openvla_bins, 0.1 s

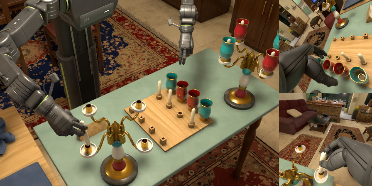R -175 102 934, 50 38 78, 54 57 -62, 9, tips 12 28 104, 20 49 106, 5 50 105, -9 36 47, -18 35 43. L 198 -167 1437, 1 75 67, 9 -66 74, 68, tips 13 1 105, 20 -79 106, 5 -79 105, -8 -33 56, -18 -33 50. Base. Camera 1090, -1 -74 -67

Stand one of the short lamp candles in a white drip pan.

128 128 128 128 128 128 0 128 128 128 128 128 128 128 128 128 128 128 128 128 128 128 128 128 128 128 128 128 217 128 128 128 128 128 128 128 128 128 128 128 128 128 128 128 128 128 128
